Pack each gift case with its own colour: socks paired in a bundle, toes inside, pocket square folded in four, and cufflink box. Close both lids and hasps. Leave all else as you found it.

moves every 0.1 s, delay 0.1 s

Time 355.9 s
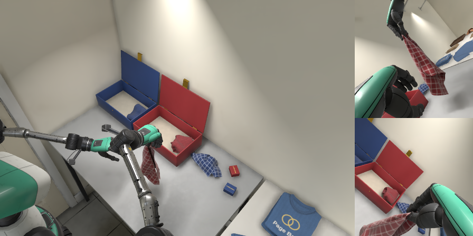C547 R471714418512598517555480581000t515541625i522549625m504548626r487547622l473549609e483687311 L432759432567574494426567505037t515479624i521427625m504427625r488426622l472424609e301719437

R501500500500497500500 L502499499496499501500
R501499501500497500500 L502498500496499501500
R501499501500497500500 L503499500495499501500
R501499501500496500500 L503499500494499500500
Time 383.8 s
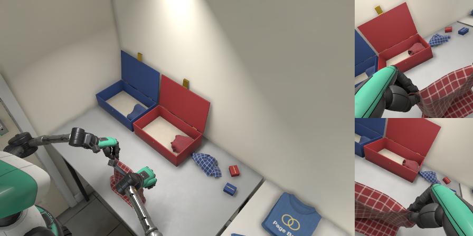C547 R460757400479596515568503574000t514541625i522549625m504548626r487547622l473549609e489706295 L429758429517597480432497427000t514460624i520451625m504452626r488453622l472451610e325743437

R515518516 L515517516498499502500
R514517516499500501500e500503513 L515517516498500501500
R514517516498500502500 L514516516498500501500
R514516515498500502500 L513516516498500502500
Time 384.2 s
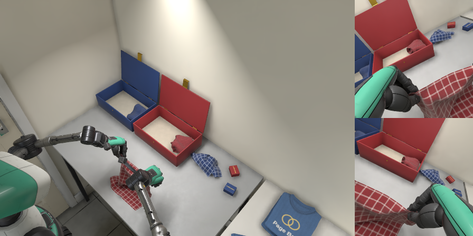C547 R466764406477596513568507573000t514541625i522549625m504548626r487547622l473549609e489709300 L435765436514596477432493427000t514460624i520450625m504452626r488453622l472451610e329745437

R514516515498500502500 L514515515
R514516514498500502500 L514516514499500502500
R513515514 L514515514498500501500e512500500
R513514514499500501500 L513514514498500502500
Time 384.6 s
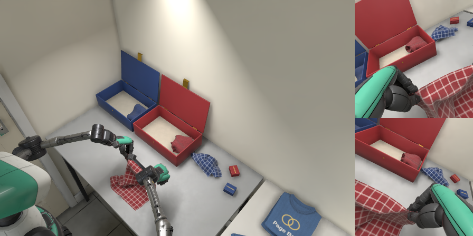C547 R472771412473596509567512573000t514541625i522549625m504548626r487547622l473549609e489711306 L440772442512596475432489427000t514460624i521450625m504452626r488453622l472451610e334747436

R512514514498500501500 L512514514498500502500
R512514514498500502500 L512513514
R512512513 L512513513498499501500
R511511512499501501500 L512512512
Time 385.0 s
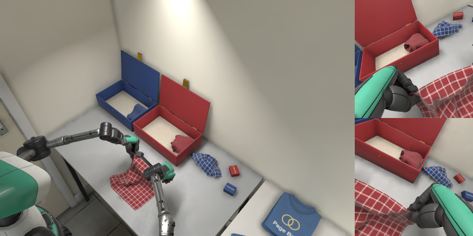C547 R477777418471595507567515573000t514541625i522549625m504548626r487547622l473549609e488713312 L445777447509596472432486428000t514460624i521450625m504452626r488453622l472451610e340747436

R511511511498501501500e496502514 L511511511499500501500
R510510511498500502500e496502514 L510510511499500501500
R509509511e496503512 L509509510499500501500
R509510510499500501500 L508510509499500502500
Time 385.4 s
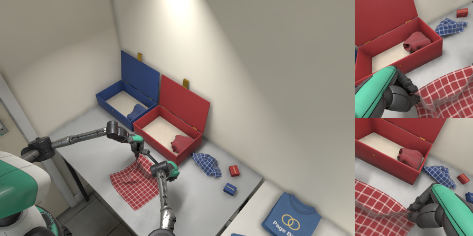C547 R481781422469595505567518572000t514541625i522549625m504548626r487547622l473549609e486715317 L449782452508595470433483428000t514460624i521450625m504452626r488453622l472451610e345747435

R508508509 L508508509499500501500
R507507507499500501500 L508507508499500501500
R506505506 L506505507
R505504506 L505504505499500501500
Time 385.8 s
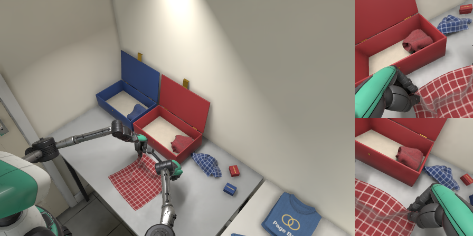C547 R484785426467594503566520572000t514541625i522549625m504548626r487547622l473549609e485717322 L453785455506595468433480428000t514460624i521450625m504452626r488453622l472451610e350746434

R503503504500501500500 L503503503
L501501501500500500500
hold
hold
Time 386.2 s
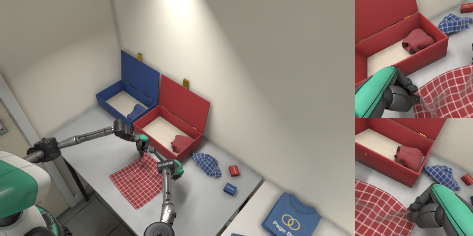C547 R485786427467594503567521572000t514541625i522549625m504548626r487547622l473549609e484718324 L454786456505594468433479428000t514460624i521450625m504452626r488453622l472451610e352746434

hold
hold
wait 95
R498497498501500499500 L499497499501500499500
R496495497 L497495498502500498500
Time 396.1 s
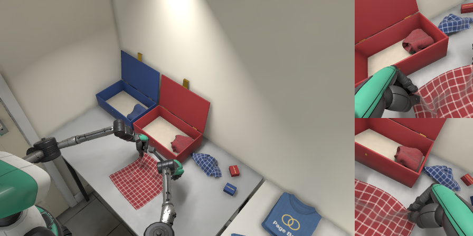C547 R485786427467594504567520572000t514541625i522549625m504548626r487547622l473549609e484718324 L453786456505595468433479428000t514460624i521450625m504452626r488453622l472451610e352746434

R495493495502500498500 L495494497503500498500
R494492494503500497500 L494493497503500497500
R493492493503500496500 L494492496503500497500
R492492493503501496500 L493492496504501497500
